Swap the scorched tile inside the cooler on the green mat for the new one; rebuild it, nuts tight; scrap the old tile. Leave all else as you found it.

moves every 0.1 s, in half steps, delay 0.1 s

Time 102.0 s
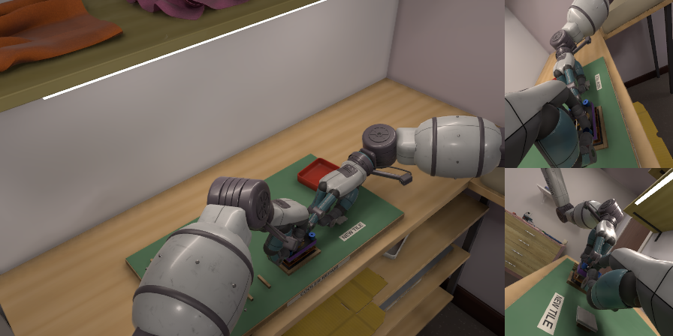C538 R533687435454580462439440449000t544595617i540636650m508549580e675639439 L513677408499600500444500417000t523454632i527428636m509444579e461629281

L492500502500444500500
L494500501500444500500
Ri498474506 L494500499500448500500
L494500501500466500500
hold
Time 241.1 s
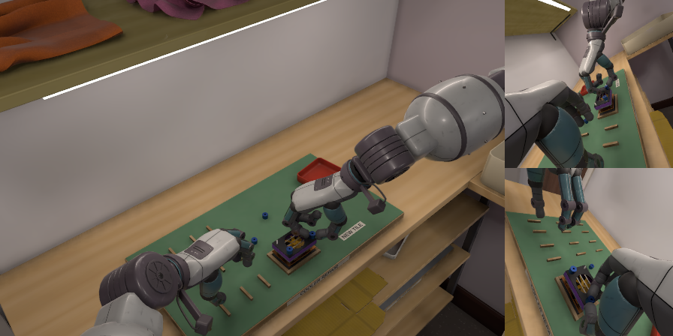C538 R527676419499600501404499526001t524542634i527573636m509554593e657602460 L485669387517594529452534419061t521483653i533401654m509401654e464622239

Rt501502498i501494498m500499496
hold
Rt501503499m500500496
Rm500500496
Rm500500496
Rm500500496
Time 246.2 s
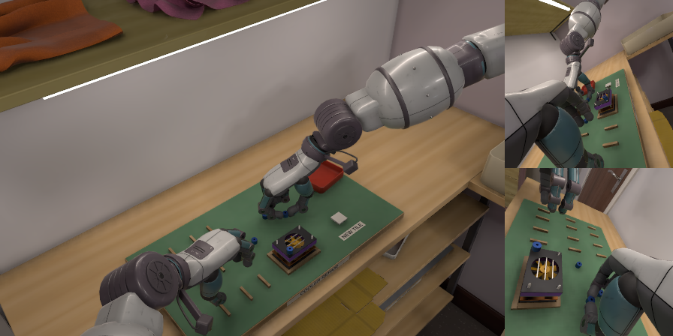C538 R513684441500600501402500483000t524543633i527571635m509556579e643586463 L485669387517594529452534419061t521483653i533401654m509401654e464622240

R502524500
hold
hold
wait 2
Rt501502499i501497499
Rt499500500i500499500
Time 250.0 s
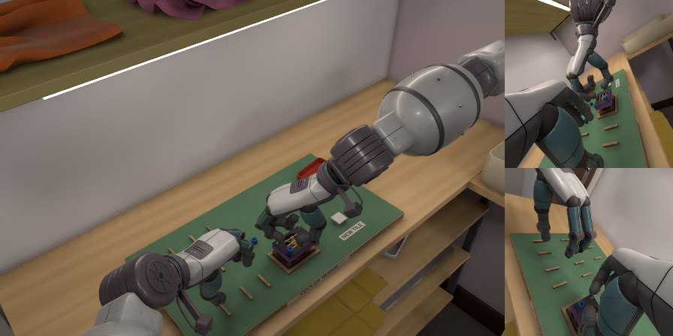C538 R515670410499600501403499525011t524536633i526580635m508554593e639593462 L485669387517594529452534419061t521483653i533401654m509401654e464622240

hold
hold
hold
R502512500
R502522500
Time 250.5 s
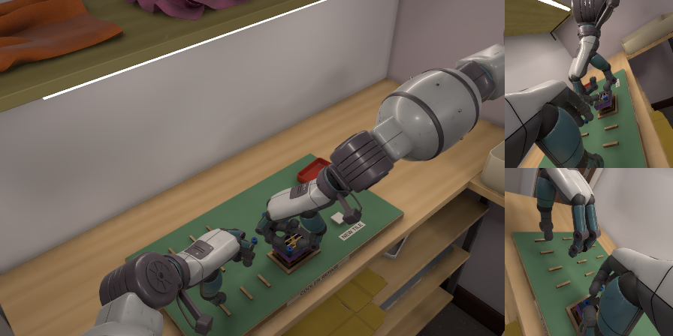C538 R515672409500600501403499526011t524536633i526580635m508554593e638594462 L485669387517594529452534419061t521483653i533401654m509401654e464622240

R502526500
R500516500
R500508500
hold
hold
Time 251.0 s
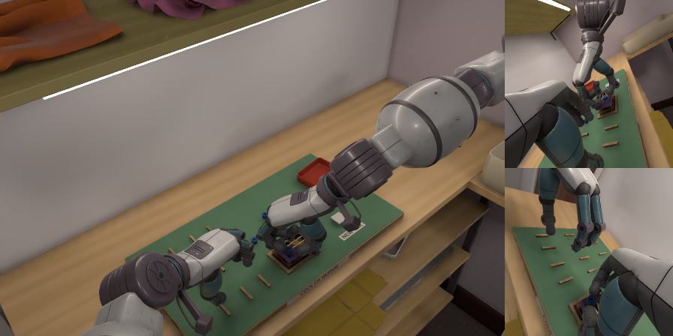C538 R515676409500600501403499526011t524536633i526580635m508554593e638597461 L485669387517594529452534419061t521483653i533401654m509401654e464622239

Rt500501500i500499500
Rt500504500i500496500
hold
Ri500496500
Rt500502500i500496500
Rt500502500i500496500
Rt500503500i500496500
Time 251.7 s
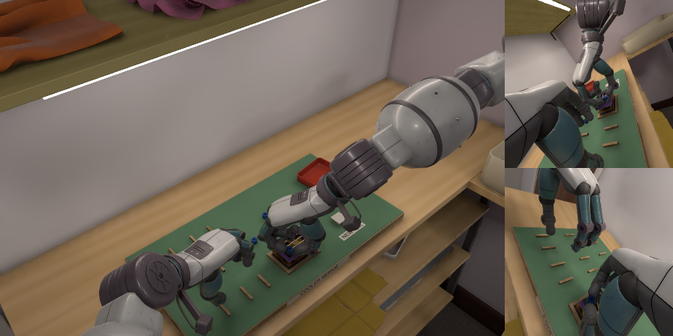C538 R515676409500600501403499526004t524540633i527576635m508554593e638597461 L485669387517594529452534419061t521483653i533401654m509401654e464622239

Rt500503500i500501500
Rt500504500i500501500
Rt500499500i500499500
Rt501500499i501495499m500500498
Rm500499496
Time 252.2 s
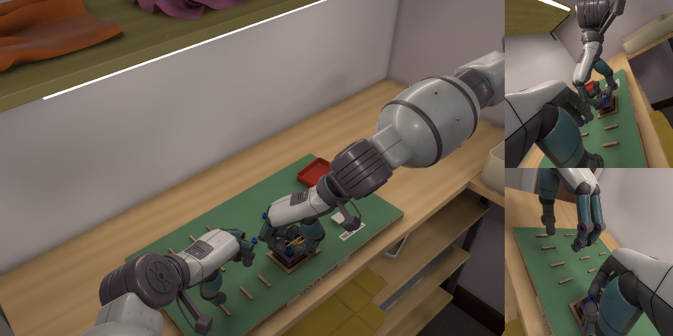C538 R515676409500600501403499526001t524543633i527575636m508554593e638597461 L485669387517594529452534419061t521483653i533401654m509401654e464622239

R500502500t500501499i500497499
Ri500498499m500500496
Rt500502499m500500496
hold
Ri500497499m500500497
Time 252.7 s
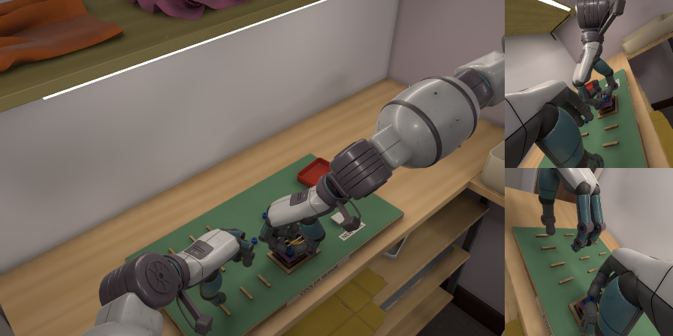C538 R515676409500600501403499526001t524542633i527573635m508554587e638597461 L485669387517594529452534419061t521483653i533401654m509401654e464622239

Rt500502500m500501497
R500500500500486500500m500501497
R498498500500462500500t501503499i501496498m500501497e505464507
R498498500500444500500m500500497
R498498500500436500500t501504498m500501497e494430511
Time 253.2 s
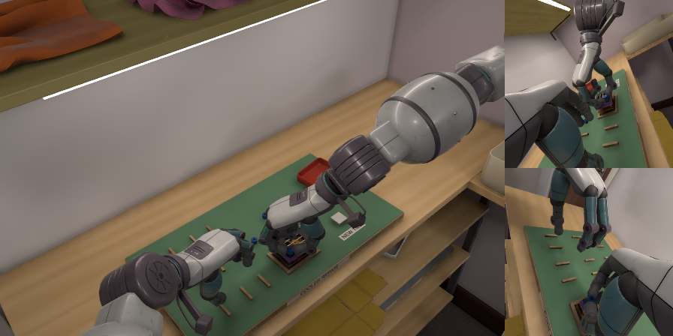C538 R515676409500600501401500510001t524543633i527573635m508555582e638595461 L485669387517594529452534419061t521483653i533401654m509401654e464622240

R498500498498436500500i501495498
R496498501498438500500t500504499m500501498
R498500500498442500500
R498498502498446500500
R498500500498448500500
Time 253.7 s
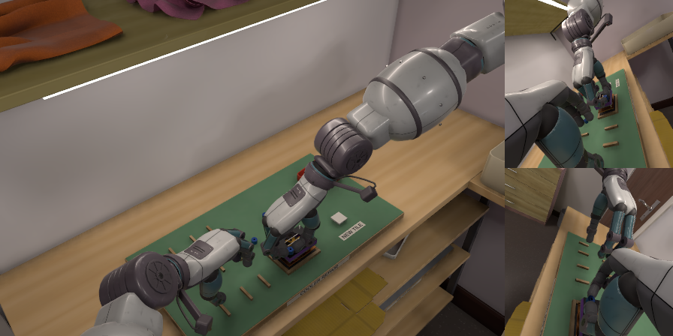C538 R514677409499600502409500459000t524544633i527572635m508556579e634578463 L485669387517594529452534419061t521483653i533401654m509401654e464622239

R498498500500446500500e489534496
R498500498500442500500
R500496498498452500500
R500494500498474500500
R500494500500492498500
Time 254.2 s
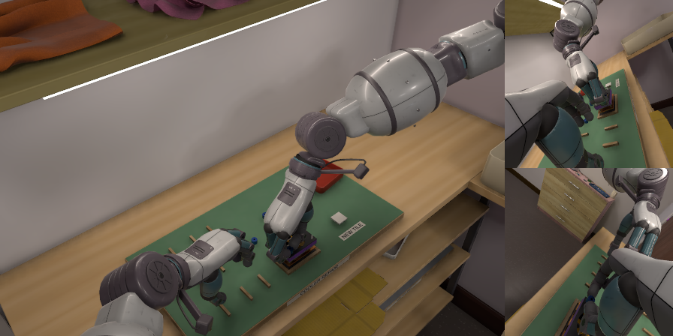C538 R514676409499600501435500424000t524544633i527572635m508556579e630583462 L485669387517594529452534419061t521483653i533401654m509401654e464622239

R500494500
hold
hold
hold
R498484502
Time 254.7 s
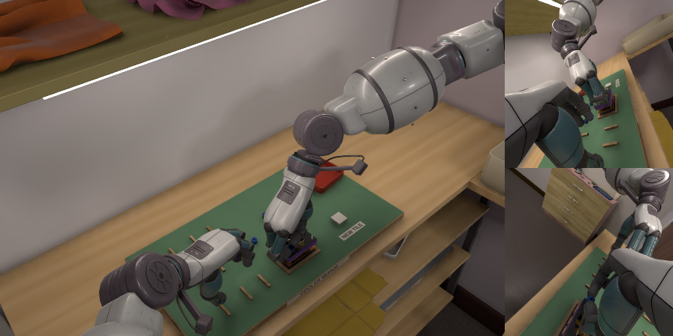C538 R514675408499600501436500424000t524544633i527572635m508556579e629584462 L485669387517594529452534419061t521483653i533401654m509401654e464622239

R499470506500502500500
R493468518500512500500
R490482531500528500500e513474504
R480492553500544500500e513466504
R475496570500556500500e513460504
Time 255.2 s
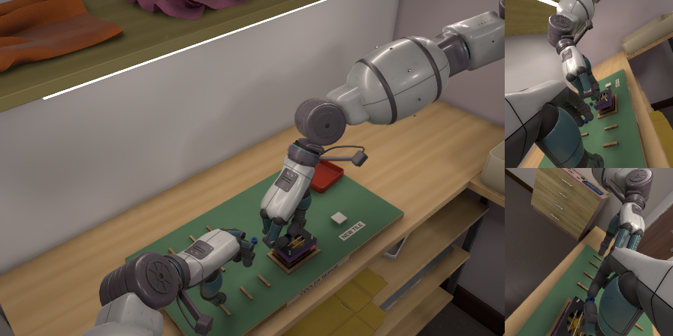C538 R512670413500600501426500432000t524543633i527572635m508556579e631580463 L486669387517594529452534419061t521483653i533401654m509401654e464622239

R471502579500562500500
R473504579500564502500
R476506566502556502500
R483514548502542502500
R489532529502524502500e492510500
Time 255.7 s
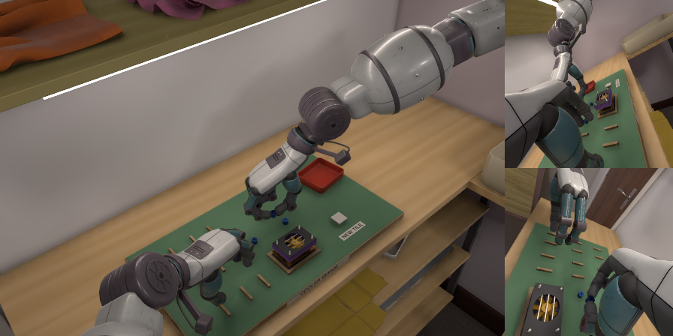C538 R506671430500600500403500476000t524543633i527572635m508556579e633572463 L485669387517594529452534419061t521483653i533401654m509401654e464622240

R495550515e489522498
R499564506e487532498
R498566502e487538496
R502562498
R498538500
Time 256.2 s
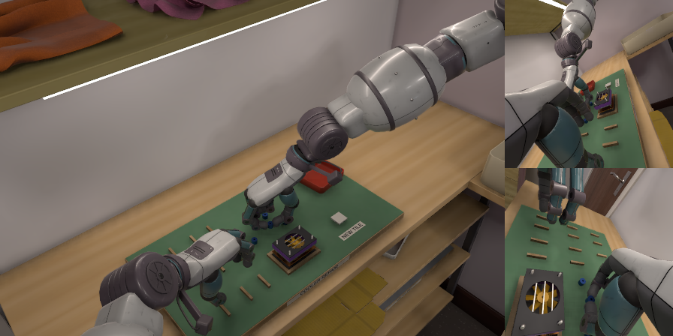C538 R505684433500600501402500482000t524543633i527572635m508556579e630578463 L486669387517594529452534419061t521483653i533401654m509401654e464622240

R500520500
hold
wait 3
Rt500502499i500498499
Rt500501500i500499500
Rt500499500i500501500
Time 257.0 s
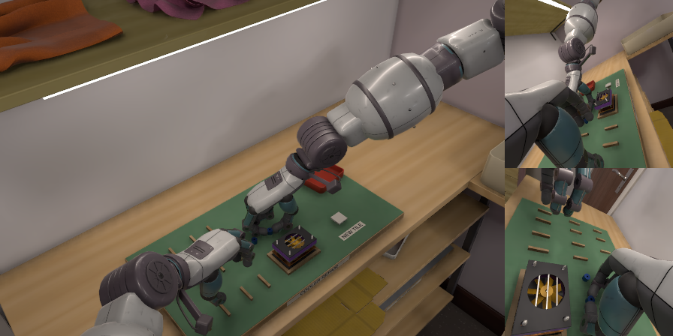C538 R505688433499600501402499482000t524543633i527572635m508556579e629582462 L485669387517594529452534419061t521483653i533401654m509401654e464622239

Rt500499500
Rt500499500i500501500
Rt500499500i500501500
Rt500494500i499506499m500500501
Rt500493500i499507499m500499506
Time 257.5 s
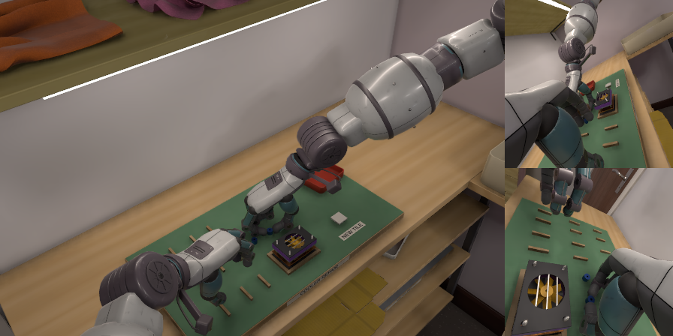C538 R505688433499600501402499482003t524542633i527574636m508556579e629582462 L485669387517594529452534419061t521483653i533401654m509401654e464622239

Rt500495500i499505500m500500507
Rt500499500m500500507
Rm500500507
Ri500499500m500499506
Rm500499505
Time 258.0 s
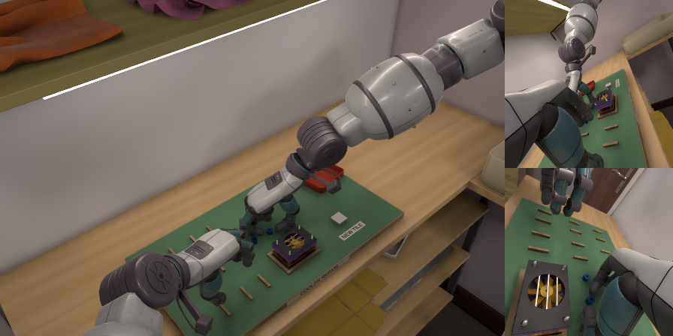C538 R505688433499600501402499482011t524536633i526581635m508556587e629582462 L485669387517594529452534419061t521483653i533401654m509401654e464622239

Rm500499503
hold
R500496500t500498500i500502500
R500468500t500494500i499506500
R500436502t500493501i499507500e511460504 L500498500
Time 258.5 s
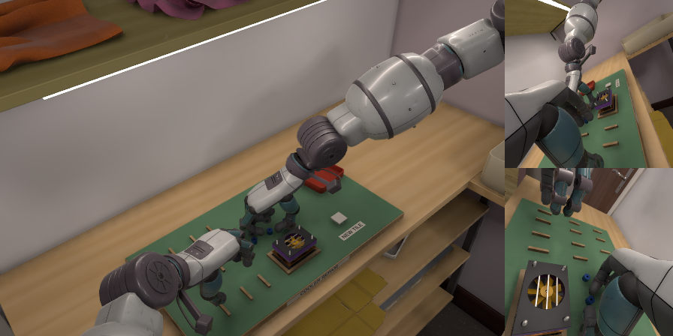C538 R505687433499600501402500482011t524536633i526581635m508554593e629582462 L485669387517594529452534419061t521483653i533401654m509401654e464622239

R504418501t500494500e517448505
R510426500e521454504
R525446501498498502500e538472505
R538462509497496507500e556484505 L502500502498496500500
R555480512496494511500e578498505 L510498508494482499500
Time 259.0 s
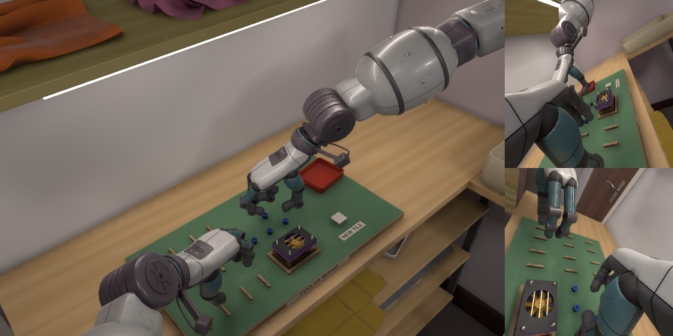C538 R508671434498600501402498482021t524529633i525587635m508554593e634572463 L485669387517594529452534419061t521483653i533401654m509401654e464622239

R566492514494494513500e588506503 L520494517490464500500
R574498514495492515500e596510500 L527490521485454499500e501508506
R582500515495492517500e605510494 L529488523485450499500e509528515
R589500515495492517500 L527490525485450499500
R598500520493490518500 L528490527486446501500
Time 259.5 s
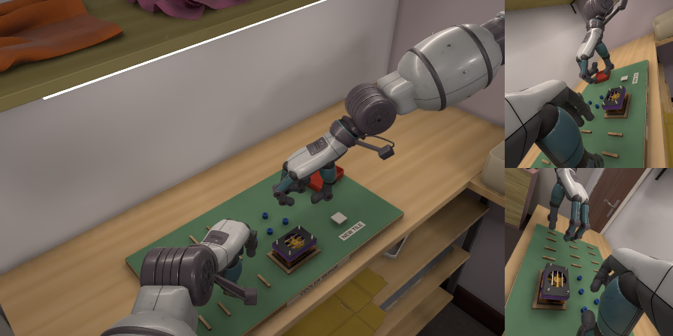C538 R525669437485599497404485476021t524529633i525587635m508554593e657573464 L490667391510597524482525405061t521483653i533401654m509401654e464623241

R606500522494488520500 L528490531484442501500
R610500521492488522500 L531488533482436501500
R610500521492490522500 L533488534480434500500
R580500515495492515500 L533488532480434500500
R540500508 L531490533480434502500
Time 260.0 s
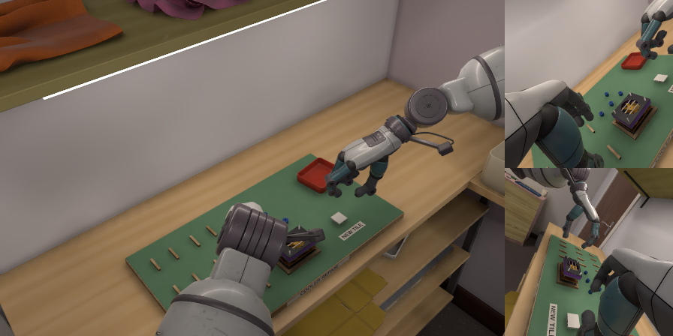C538 R550668442469595491411468469021t524529633i525587635m508554593e692585455 L497665398502599512533510406061t521483653i533401654m509401654e470640257

R504500501498498502500 L534496536482444501500
L541504543486462501500
L552508547490480502500e532528604
L563512549e531522586
L563514549498498502500e533520573
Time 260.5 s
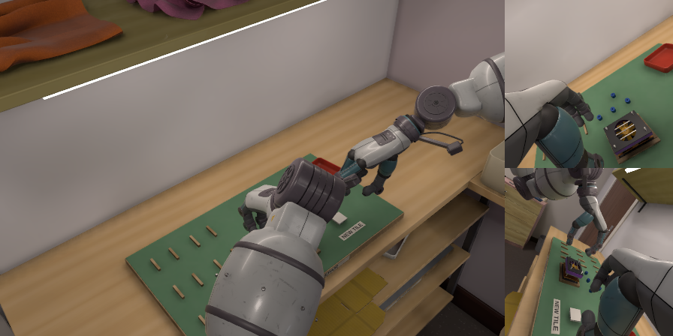C538 R552668443467594490412466468021t524529633i525587635m508554593e698588451 L507665407500600501564501423061t521483653i533401654m509401654e479653286

L560518547e535520563
L541514535
L522506518
L505502503
hold
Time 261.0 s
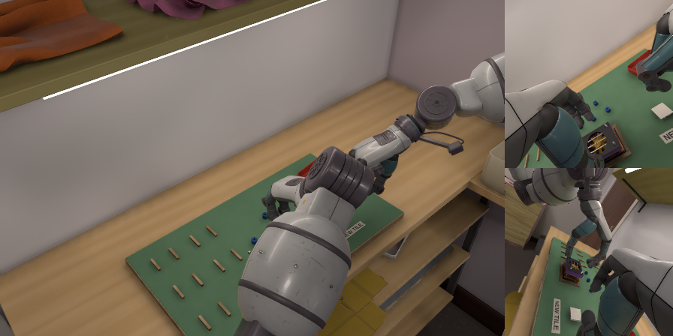C538 R553668443467594490412466468021t524529633i525587635m508554593e698588451 L517668416499600501564501423061t521483653i533401654m509401654e486657299

hold
hold
L500504500
L500524500
L500544498
L500556498
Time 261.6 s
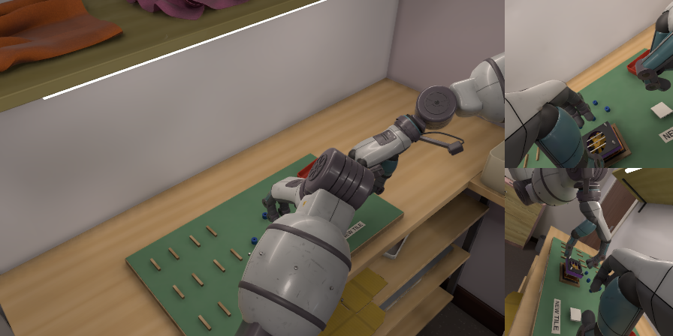C538 R553668443467594490412466468021t524529633i525587635m508554593e698588451 L517669416500600501564501423061t521483653i533401654m509401654e486657299

L500552500
L500544500
L500530500e500504490
Re496492503
L500506500
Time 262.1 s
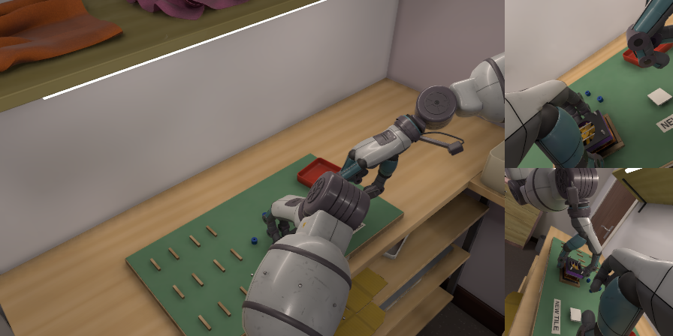C538 R553668442467594490412466468021t524529633i525587635m508554593e698588451 L517681416500600501564501423061t521483653i533401654m509401654e488661294

hold
hold
hold
Lt500496500i500503500m500503500
Lt500495500i500505500m500505500
Lt500495500
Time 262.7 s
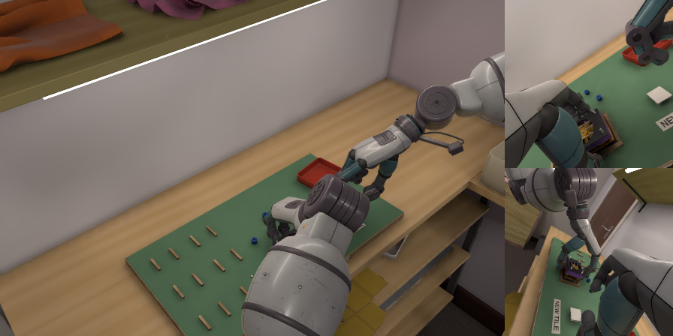C538 R553668442467594490412466468021t524529633i525587635m508554593e698587452 L517682416500600501564501423061t521483653i533402654m509402654e488660294

Lt500496500i500505500m501500500
Lt500496500i500499500
Lt500496500i500499500m500499500
Lt500498500i500502500m500502500
hold
Li500504500m500504500
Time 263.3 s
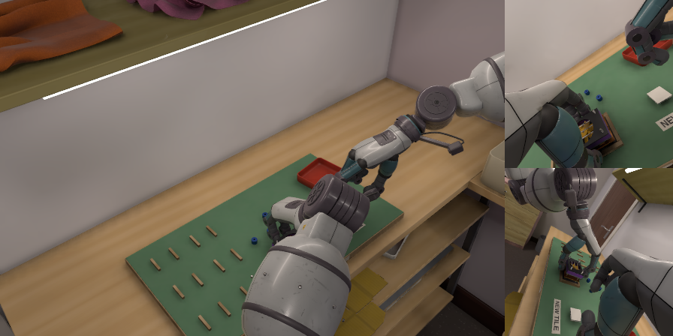C538 R553668442467594490412466468021t524529633i525587635m508554593e698587452 L517682416500600501564501423052t522477653i534405655m509403655e488660294

Lm500504499
Lt500498499
Lm500503499
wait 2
L502504500
L502508500
L502510498
L502512498
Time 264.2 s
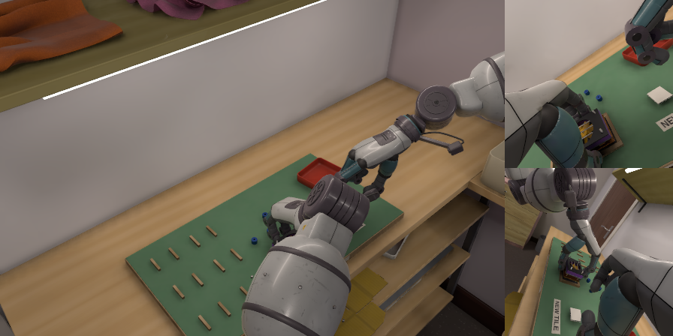C538 R553668442467594490412466468021t524529633i525587635m508554593e698587452 L517682416499600502564502423052t521477653i534407655m509404654e488660293

hold
hold
L500508498t501496500
L500504498t501492499i499505499m500506499
L500502500t502488499i499507499m500508499
hold
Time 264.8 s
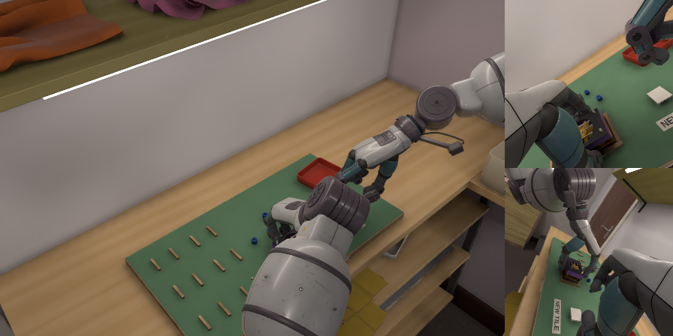C538 R553669442467594490412466468021t524529633i525587635m508554593e698587452 L517682416499600502564502423051t521477653i534406655m509403654e488661293

hold
L502502498
hold
Lm499508498
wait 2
L500500498
L500498498
L500496498
L502494498
L502490498
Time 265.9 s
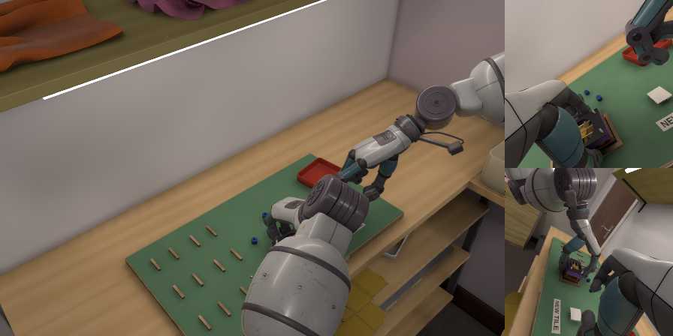C538 R553668443467594490412466468021t524529633i525587635m508554593e698587452 L517682416500600501564501423050t522476653i533406655m509404655e488661293

L502488500
L500484500
L500486500t500488498i499509499
hold
L500496500
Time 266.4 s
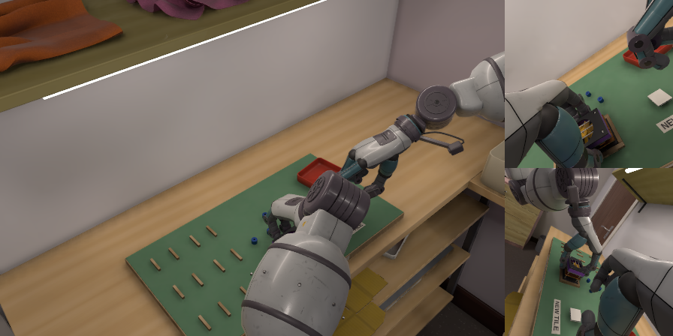C538 R553668442467594490412466468021t524529633i525587635m508554593e698587452 L517679416500600501564501423049t522476653i533407655m509406654e488660294

hold
hold
hold
L500492500
L500486500
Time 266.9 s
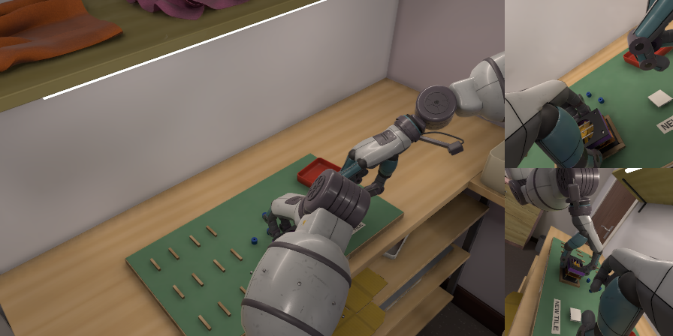C538 R553668442467594490412466468021t524529633i525587635m508554593e698587452 L517679416500600501564501423049t522476653i533407655m509406654e488660295

L500482500
L500484500
L500484500
L500484500
L500484500
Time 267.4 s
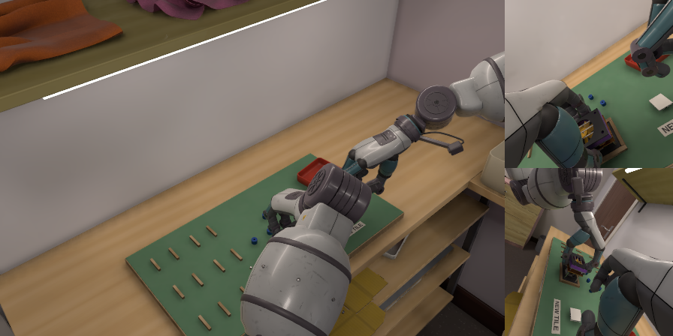C538 R553668442467594490412466468021t524529633i525587635m508554593e698587452 L517675416500600501564501423049t522476653i533407655m509406654e488659296

L500484500
L500484500
L500484500
hold
hold
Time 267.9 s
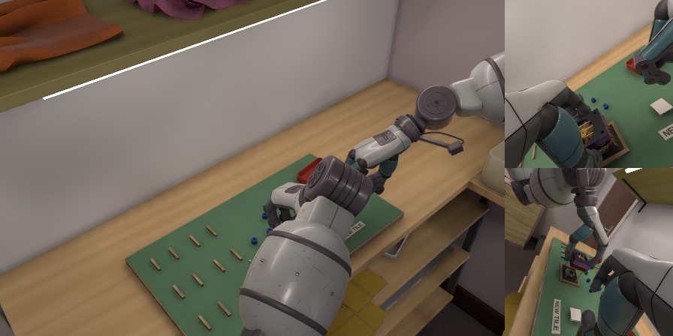C538 R553668442467594490412466468021t524529633i525587635m508554593e698587452 L517672416500600501564501423049t521476653i533407655m509406654e487659297

hold
L500492500
L500484498
L493480493e488490500
L485484485e484488489
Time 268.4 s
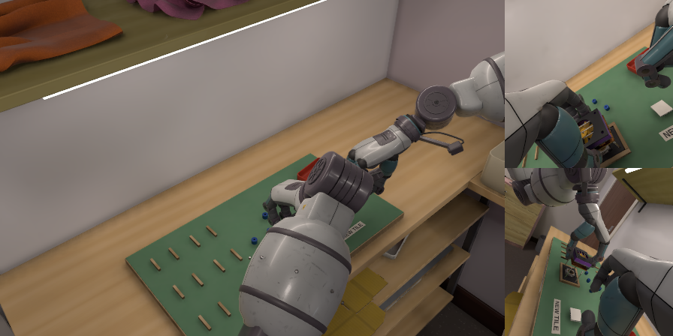C538 R553668442467594490412466468021t524529633i525587635m508554593e698587452 L517669415500600501564501423049t521476653i533407655m509406654e487658298

L468490474e477486468
L458496461e476486450
L448498453e473484436
L447500449e474484432
L445498450e474480430
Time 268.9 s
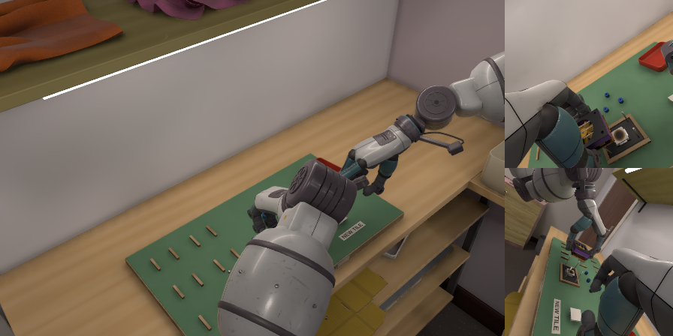C538 R553668442467594490412466468021t524529633i525587635m508554593e698587452 L508668407500600501564501423049t521476653i533407655m509406654e481655289

L447500449e474478430
L445498450e476474429
R498502498500500498500 L450502451e479474433
R493502495499506496500 L461498465
R488500492499512496500 L477500478
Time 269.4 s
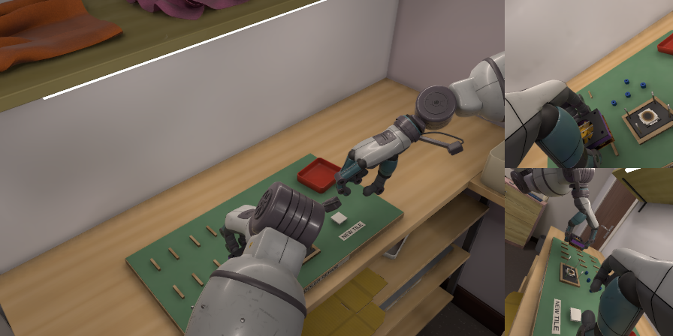C538 R552669442468594490411466468021t524529633i525587635m508554593e698587452 L495668395499600501564501423049t521476653i533407655m509406654e475649271

R486498491501514494500 L485498487
R486500491501514494500 L488500488
R484500489501516494500 L486498489
R486500489499516494500 L485500487
R486498489499514494500 L485498487
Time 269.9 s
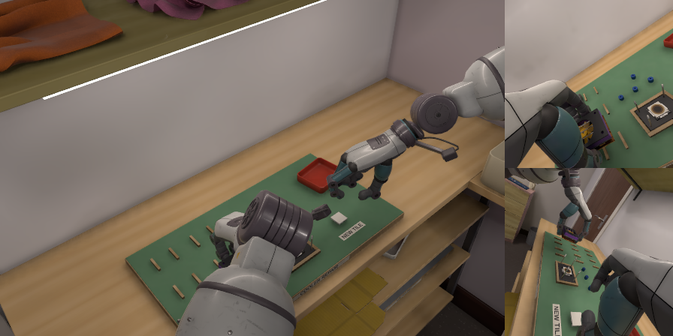C538 R549669440471595493407470480021t524529633i525587635m508554593e692580455 L491668391499600501564501423049t521476653i533407655m509406654e474647265

R486500489499516494500 L487500486
R481500485500520492500 L484498483
R478500482500524490500 L480500480
R474500483500526490500 L477498478
R472498483500528490500 L477498478
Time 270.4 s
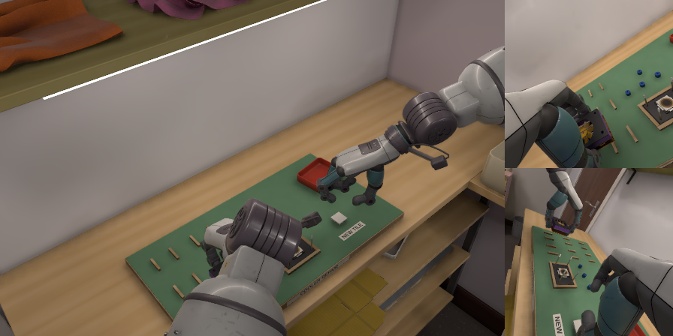C538 R545669436477597496403477496021t524529633i525587635m508554593e688580457 L487668387499600501564501423049t521476653i533407655m509406654e473644259

R465500478500534488500 L473498475
R451500469499546484500 L463500468
R440500463500558480500 L463500466e489466453
R435500458500564478500 L470500473
R434502456500562480500e352544515 L483500485
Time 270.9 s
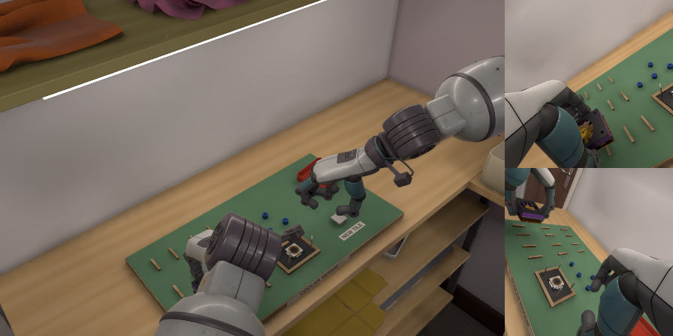C538 R534669430490599501406490533021t524529633i525587635m508554593e675593459 L479668380499600501564501423049t521476653i533407655m509406654e471639249

R440504455500558488500e358542505 L495500495
R446506455501552494500e373542496
R455508458502546498500e388544489
R465510466502534500500e409536485
R477522476502522498500
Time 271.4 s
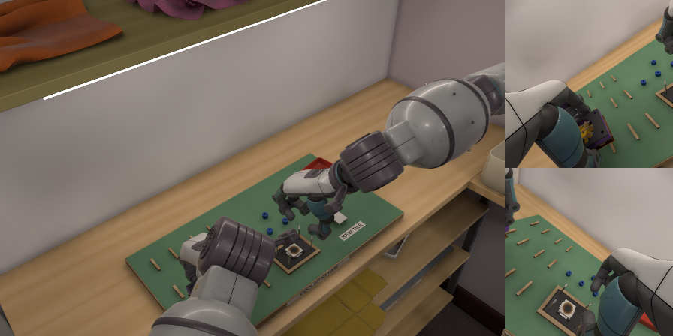C538 R521669419497600502430497571021t524529633i525587635m508554593e643604459 L478668379499600501564501423049t521476653i533407655m509406654e470636247

R488534488502510498500
R497548494 Lt500488498m501505499
R502546498 L500500500
R502526500
R500506500
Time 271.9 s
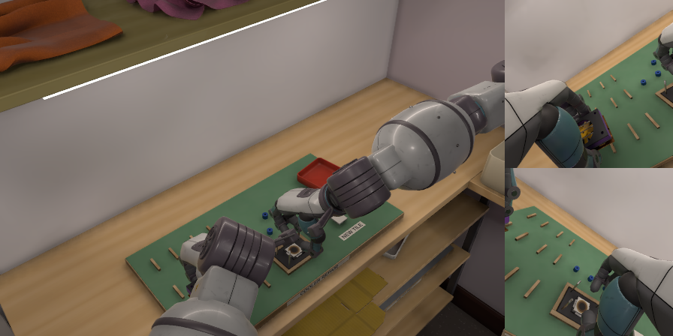C538 R518679417498600502435497576021t524529633i525587635m508554593e635612456 L478668379499600501564501423049t521476653i533407655m510406654e470637247

hold
hold
R500516500e498502498
R500530500e497508496
R500534500
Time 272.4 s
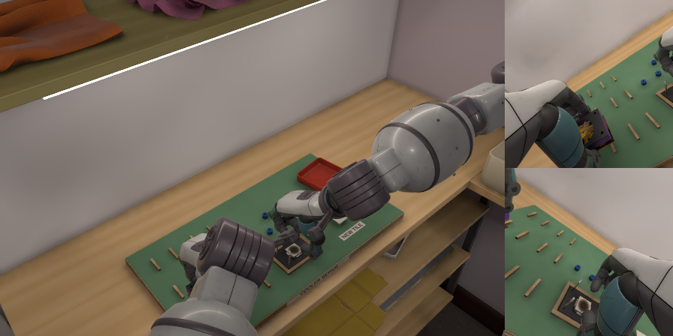C538 R518681417498600503435497576021t524529633i525587635m508554593e635612456 L478668379499600501564501423049t521476653i533407655m510406654e470636246

R498526500
R498512500
R500504500
hold
hold
hold
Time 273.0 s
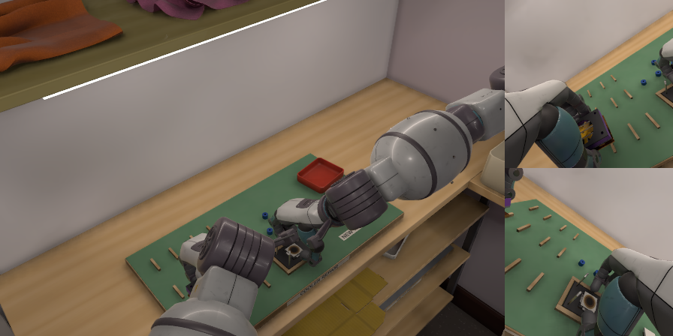C538 R518685417498600503435497576021t524529633i525587635m508554593e635615455 L478668379499600501564501423049t521476653i533407655m510406654e470636246

Rt500503500i500496500
Rt500505500i500495500
Lt502488498m499505499
Ri500495500
Rt500502500i500495500
Ri500495500
